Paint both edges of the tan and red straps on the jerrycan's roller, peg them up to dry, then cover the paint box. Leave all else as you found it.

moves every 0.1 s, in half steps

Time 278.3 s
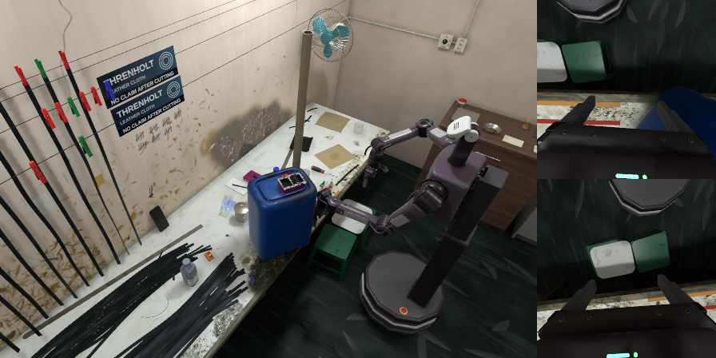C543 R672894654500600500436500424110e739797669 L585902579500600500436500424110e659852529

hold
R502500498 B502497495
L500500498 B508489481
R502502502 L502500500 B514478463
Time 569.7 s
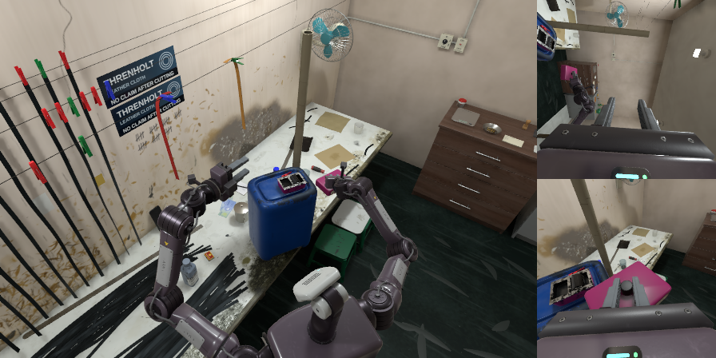C543 R582775541501549587600500499020e634778439 L489682456566500576500400500040e428748373

hold
hold
hold
hold
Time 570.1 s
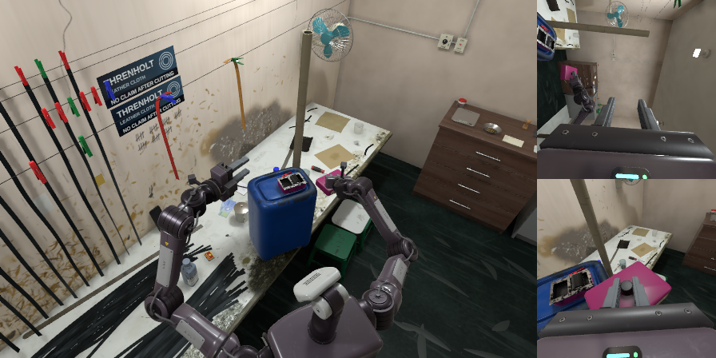C543 R583775541501549587600500499020e634778439 L489682455566500575500400500040e428748373

hold
hold
hold
hold
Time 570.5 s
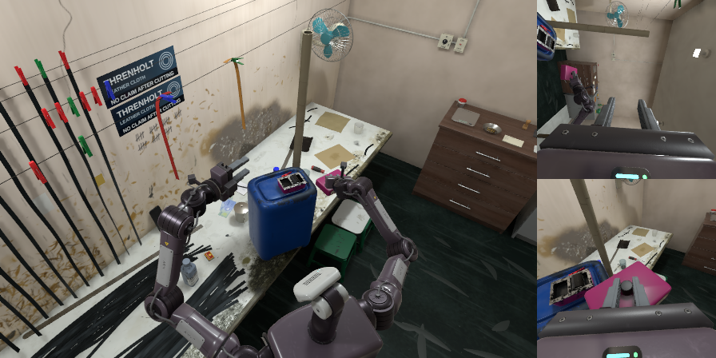C543 R583775541501549587600500499020e634778439 L489682456566500575500400500040e428748373

R502500498
hold
R500502498
hold
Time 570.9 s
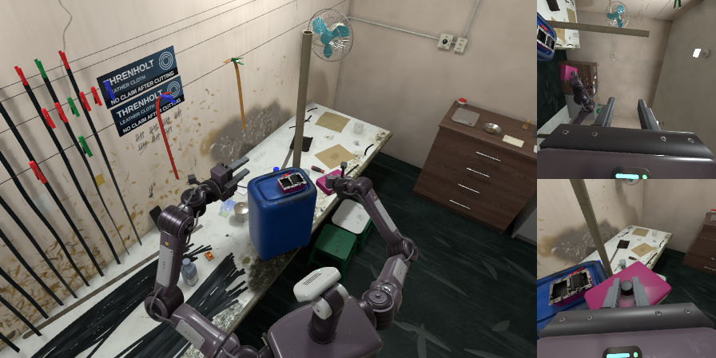C543 R583776542501549587600500499020e634778439 L489682456566500575500400500040e428748373

hold
R483498506502502500500
R461500514502504500500
R438502523500506500500
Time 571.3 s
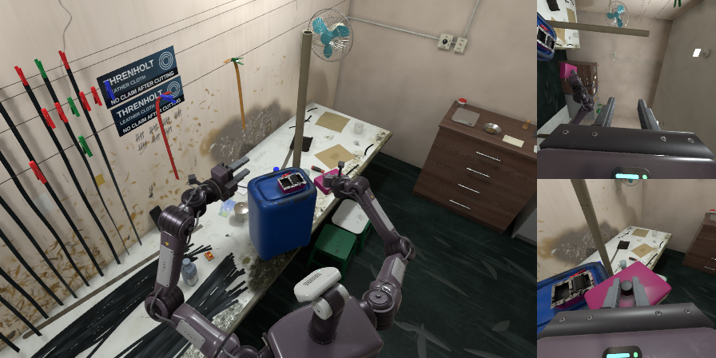C543 R579776543502549587600500497020e630778441 L489682455566500576500400500040e428748373

R423502531500508500500
R414506533500510500500
R412510535502510500500
R412512535502510500500
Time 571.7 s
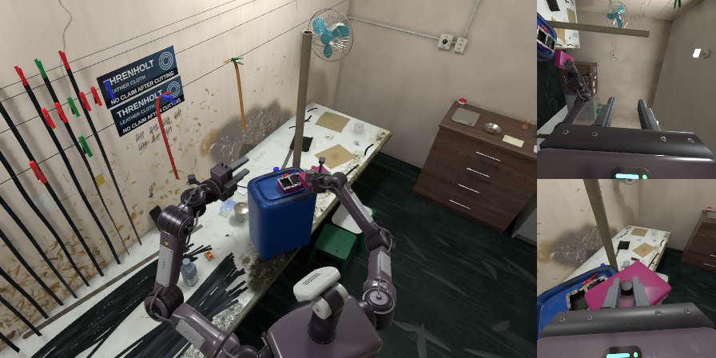C543 R561777552508549587600500490020e613776449 L489682456566500576500400500040e428748373

R416514534502508500500
R423516531502508500500
R435518527500508500500
R448516520
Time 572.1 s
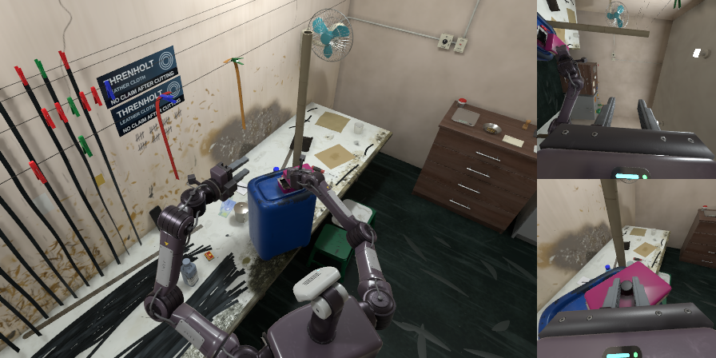C543 R543781560514549586599500484020e594771452 L489682456566500576500400500040e428748373

R463516515502502500500
R478518509
R489520504502502500500
R496520499
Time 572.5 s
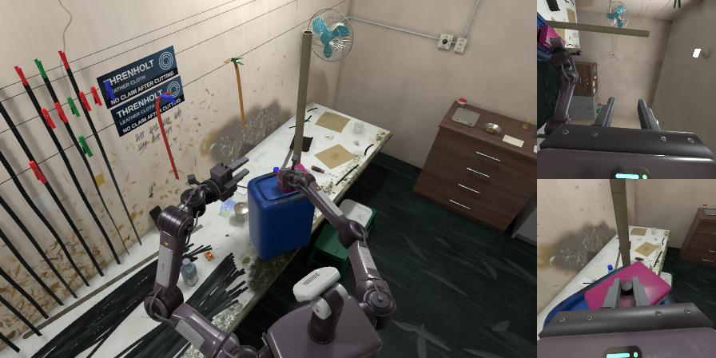C543 R537785562516549586598500482020e588770451 L489682455566500576500400500040e428748373

R499518496
R503510496
hold
hold
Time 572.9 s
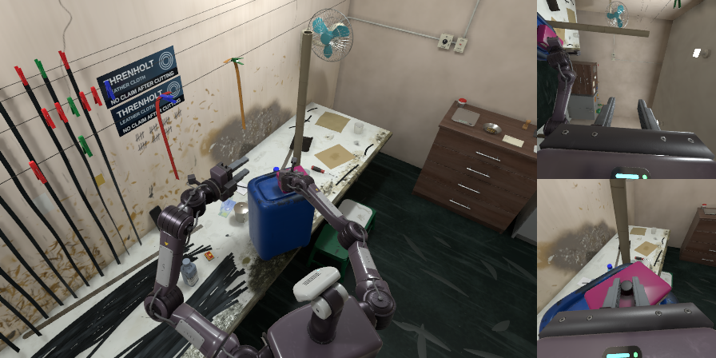C543 R537787562516548586598500482020e588771451 L489682455566500575500400500040e428748373

hold
R500500498
hold
hold
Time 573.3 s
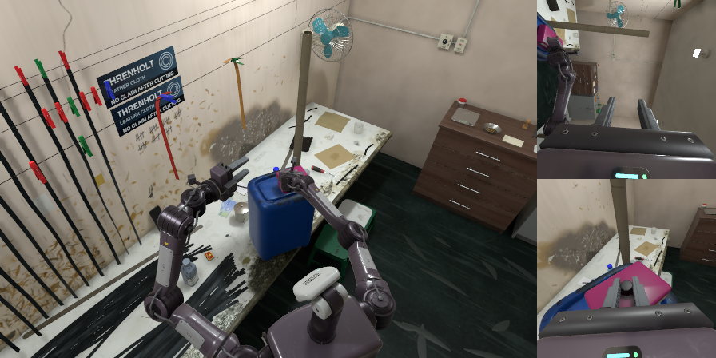C543 R537787563516549586598500482020e588771451 L489682455566500575500400500040e428748373

hold
hold
hold
R501506496
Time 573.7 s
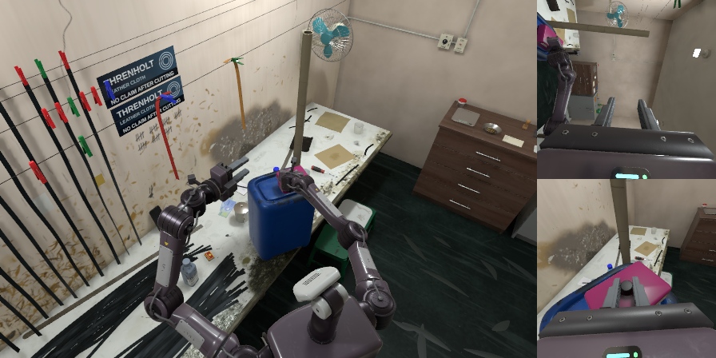C543 R537787563516548586598500482020e588771451 L489682455566500575500400500040e428748373

R501510496
R501512496
R501510496
R501510496
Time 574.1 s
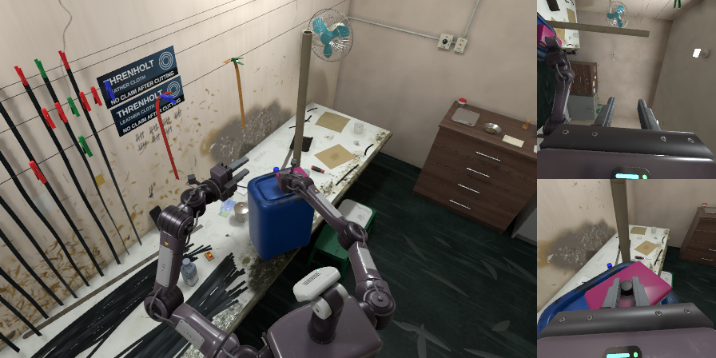C543 R537790562516549586598500482020e588772451 L489682455566500575500400500040e428748373

R501510496
R503512496
R502512498
R500512498
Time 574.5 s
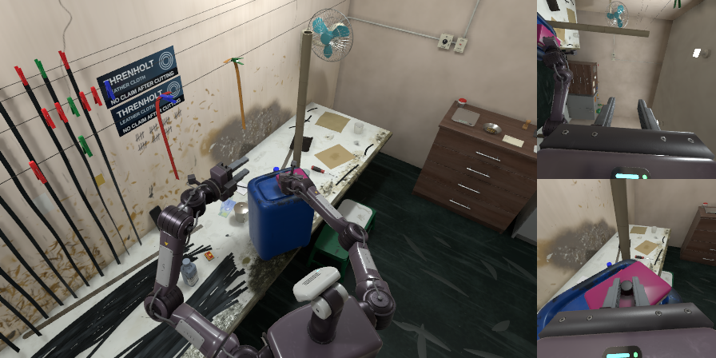C543 R537792562516548586598500482020e589773451 L489682455566500575500400500040e428748373

R501510496
R501510496
R503508496
R502500498
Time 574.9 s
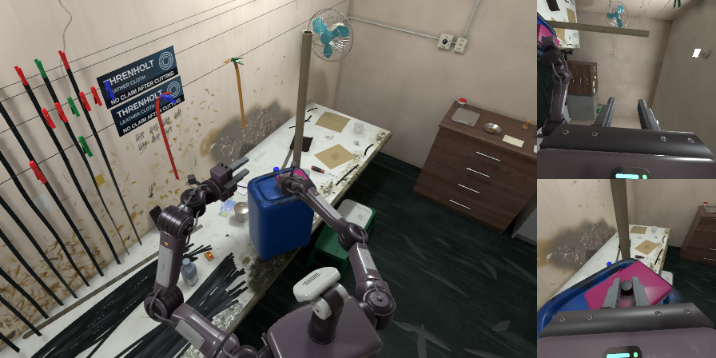C543 R537793562516548586598500482020e589774451 L489682455566500575500400500040e428748373

hold
hold
R501500496
hold
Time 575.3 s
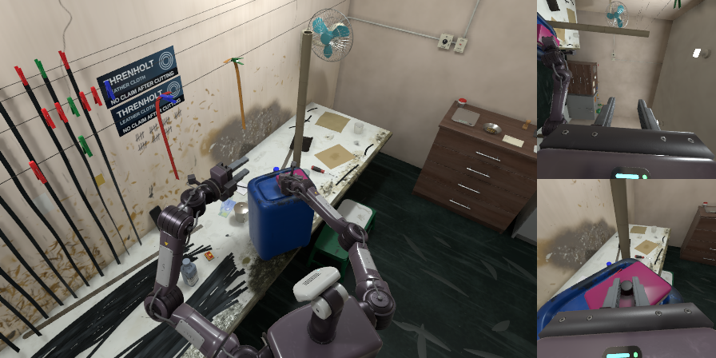C543 R537793562516548586598500482020e588774451 L489682455566500576500400500040e428748373

hold
hold
hold
hold
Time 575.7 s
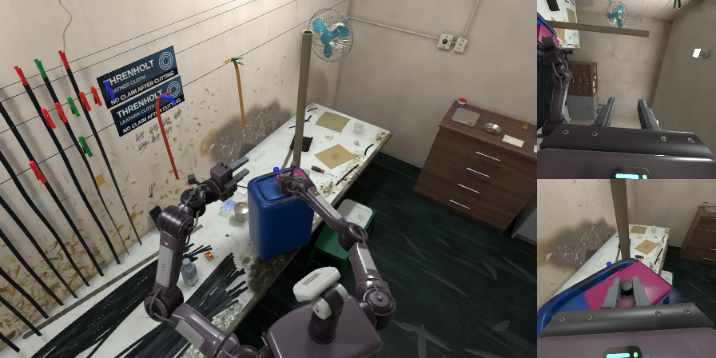C543 R537793562516548586598500482020e588774451 L489682455566500575500400500040e428748373

hold
hold
hold
R501502496498500500526
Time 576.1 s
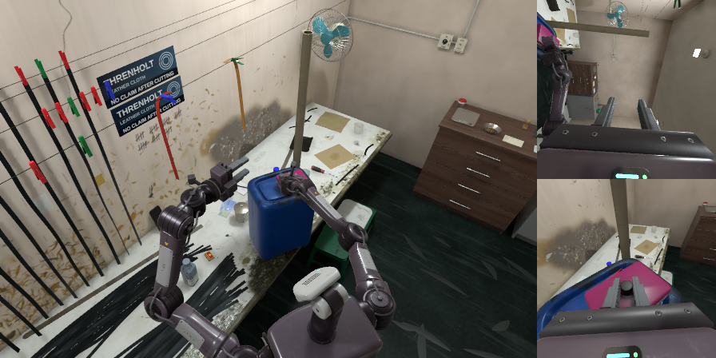C543 R537793562516548586598500482020e588774451 L489682455566500575500400500040e428748373

hold
hold
hold
R502502498
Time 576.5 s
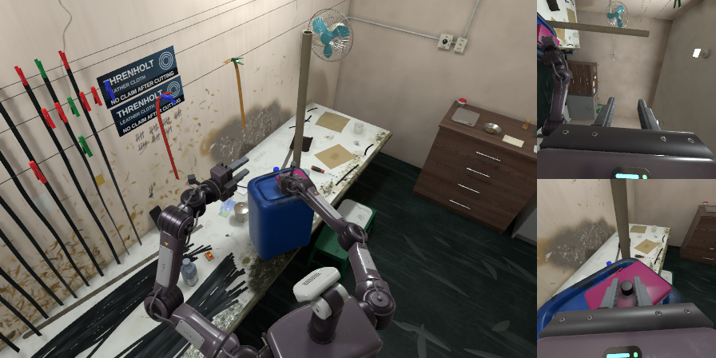C543 R537793562516549586598500482033e588774451 L489682455566500575500400500040e428748373

hold
hold
hold
hold
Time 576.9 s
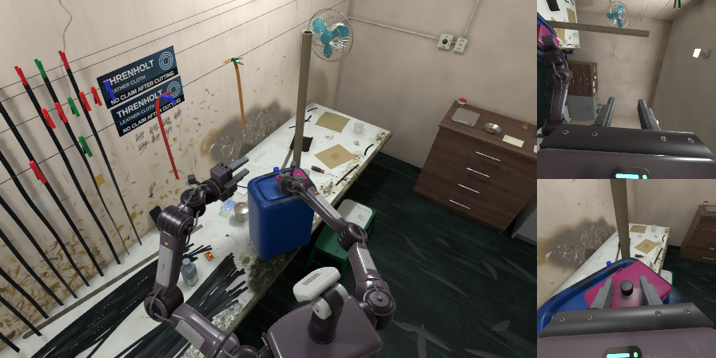C543 R537793562516549586598500482046e588774451 L489682455566500575500400500040e428748373

hold
R501488494
R500474490
R500460486
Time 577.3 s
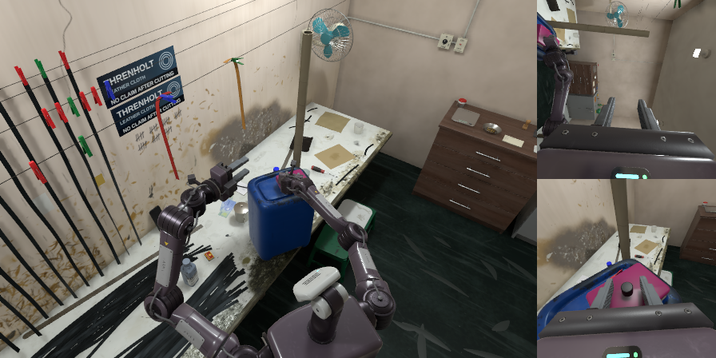C543 R537790562516549586598500482046e588773451 L489682456566500575500400500040e428748373

R503454480
R514456464
R528462448
R539462441
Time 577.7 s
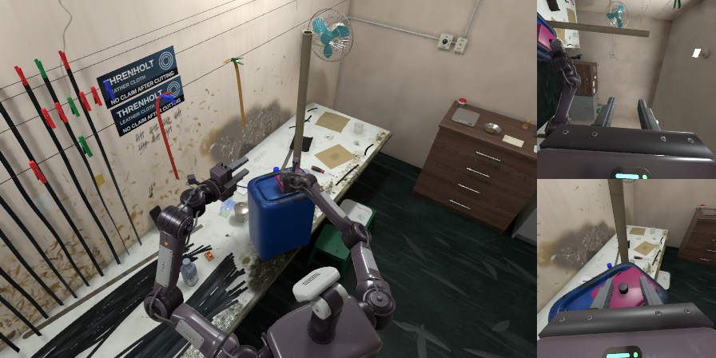C543 R539781554516549586598500482046e593773451 L488682455566500575500400500040e428748373

R542462438
R538462437
R533464442e493544495
R527472454e481548493
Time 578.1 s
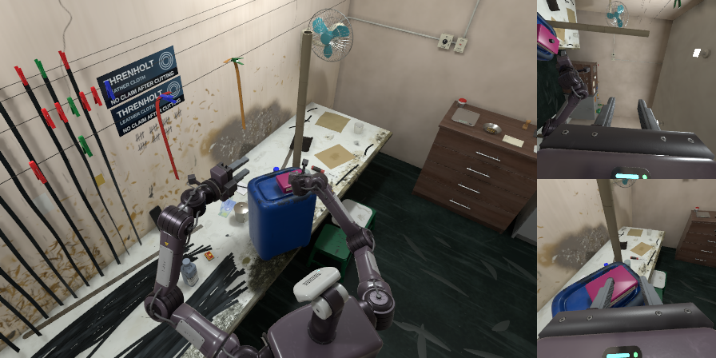C543 R547772541516549586598500482046e596781450 L489682455566500575500400500040e428748373

R523484467e479542491
R513492482
hold
R501500496500500500500
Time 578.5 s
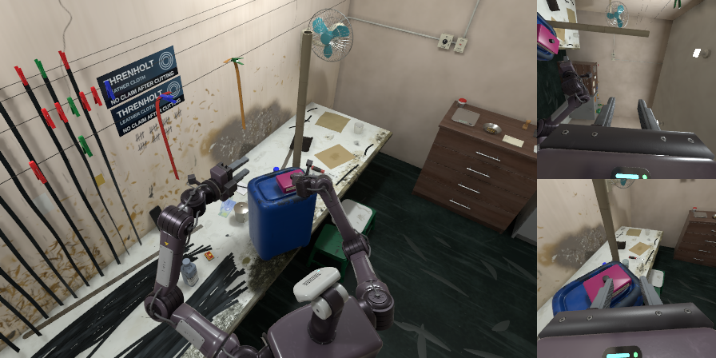C543 R550769537516549586598500482046e593787449 L489682455566500575500400500040e428748373

R503502496
hold
hold
hold
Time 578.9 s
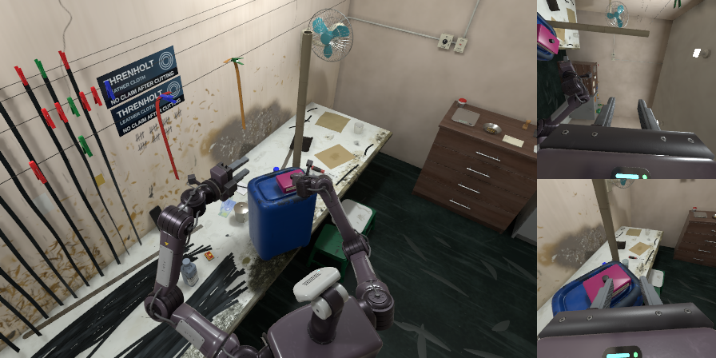C543 R550769537516549586598500482046e593787449 L489682455566500575500400500040e428748373

hold
hold
hold
hold
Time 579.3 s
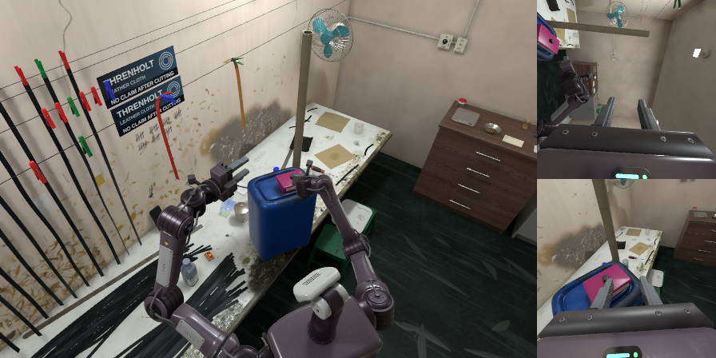C543 R550769537516549586598500482046e593787449 L489682455566500575500400500040e428748373

hold
hold
hold
hold
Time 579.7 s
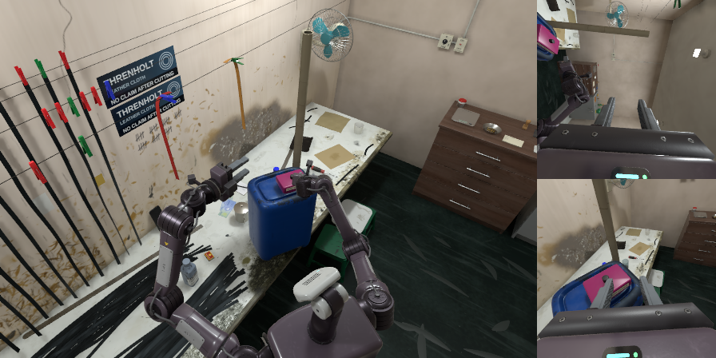C543 R550769537516549586598500482046e593787449 L489682455566500575500400500040e428748373

hold
hold
hold
hold
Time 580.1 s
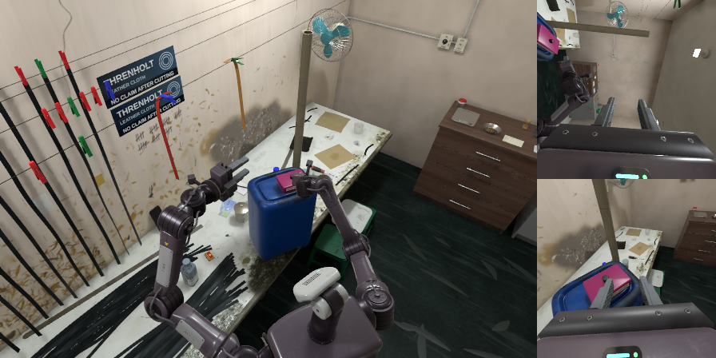C543 R550769537516549586598500482046e593787449 L489682455566500575500400500040e428748373

done
